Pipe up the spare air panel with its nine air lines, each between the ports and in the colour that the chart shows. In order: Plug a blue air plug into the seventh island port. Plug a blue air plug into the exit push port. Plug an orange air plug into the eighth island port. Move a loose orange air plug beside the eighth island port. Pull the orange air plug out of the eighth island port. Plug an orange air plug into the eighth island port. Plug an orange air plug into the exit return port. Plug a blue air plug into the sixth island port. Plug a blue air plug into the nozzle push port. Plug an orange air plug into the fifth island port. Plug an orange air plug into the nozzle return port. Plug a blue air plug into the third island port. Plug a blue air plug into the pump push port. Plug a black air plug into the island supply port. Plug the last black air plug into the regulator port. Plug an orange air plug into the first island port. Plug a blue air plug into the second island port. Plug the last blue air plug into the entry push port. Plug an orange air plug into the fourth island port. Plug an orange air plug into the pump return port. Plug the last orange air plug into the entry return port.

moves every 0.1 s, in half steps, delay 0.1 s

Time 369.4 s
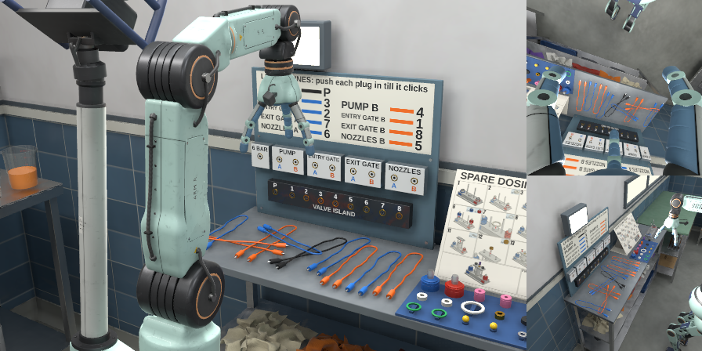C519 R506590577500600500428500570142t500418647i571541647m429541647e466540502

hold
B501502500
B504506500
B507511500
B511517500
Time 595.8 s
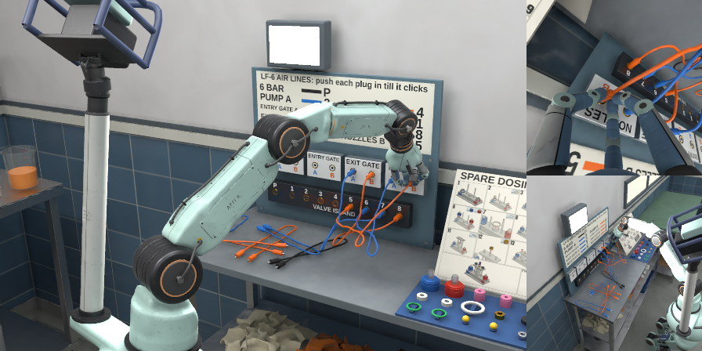C519 R595645666523584550410499543004t500480645i503503647m494501648e508593591

hold
hold
R505504508
hold
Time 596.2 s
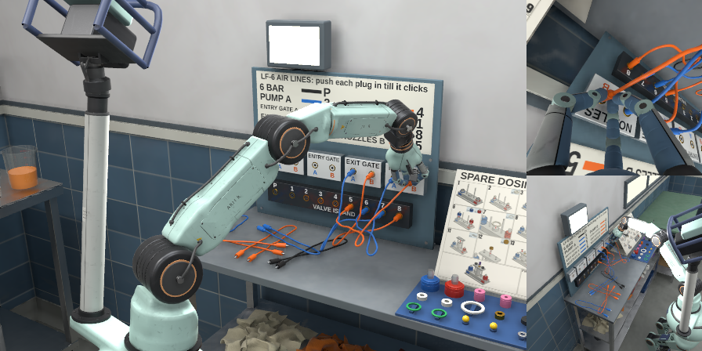C519 R595645667523584550410499543003t500481644i503503647m494501648e508593591

R505504508504498498500
R507504507508496495500
R507502507508498495500
R509502511
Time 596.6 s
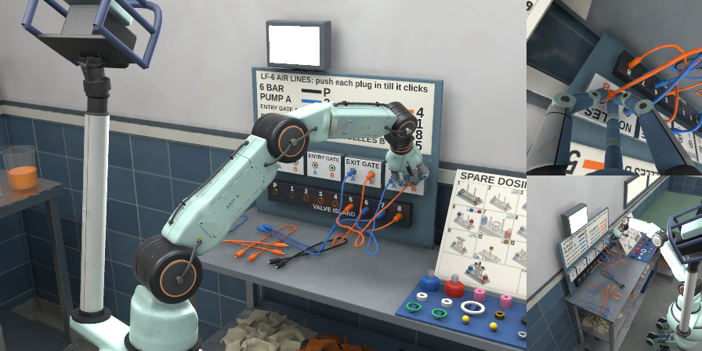C519 R595646667524581553409499542003t500481644i503503647m494501648e507591590

R509502513
R510502515t500529482
R507506511t500519488i465481460m540485458
R502502504t500520487i465481459m541486457
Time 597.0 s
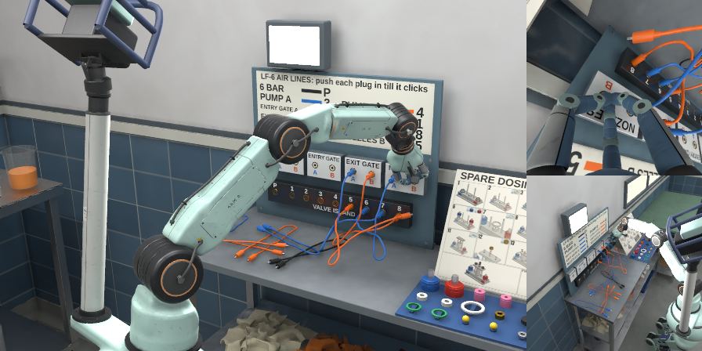C519 R597646669524581553409499541000t500490641i501499645m493495646e508593591

Rt500493506i502503501m503507500
hold
Rt500494505i502502501
Rt500500502
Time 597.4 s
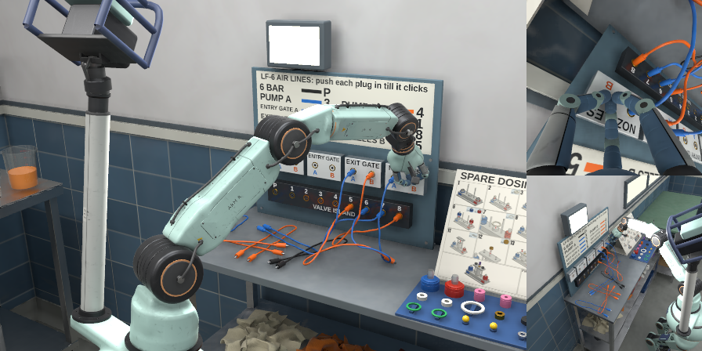C519 R597646669524581554409499541003t500484645i505503647m493499647e508593591

Rt500504501
R500500500t500500501i500500497m500504499
Rt500483500
Rt500483500i499500498
